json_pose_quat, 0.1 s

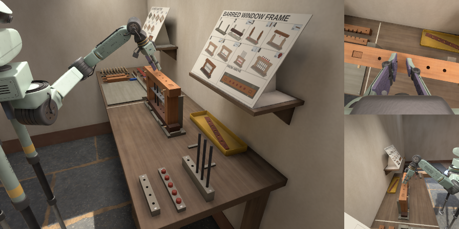R 799 222 308, 47 8 -88, 18 -98 0, 22. Base. Camera 444 -871 622, 33 81 -48, 93 -38 0
{"arm": {"position": [0.799, 0.222, 0.308], "rotation": [0.020, -0.966, -0.086, -0.243], "gripper": 0.022}, "base": [0.000, 0.000, 0.000]}

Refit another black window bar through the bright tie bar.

{"arm": {"position": [0.793, 0.170, 0.311], "rotation": [0.017, -0.966, -0.073, -0.247]}}
